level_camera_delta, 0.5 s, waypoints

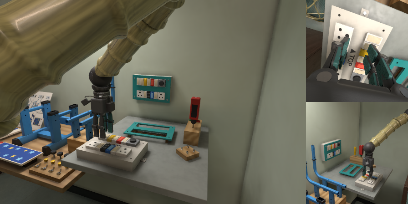R -203 297 641, 0 100 0, 31 0 95, 45. Base. Camera 394, 1 25 97, 100 -3 0

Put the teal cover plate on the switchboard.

R651500618500495499500 B500500500
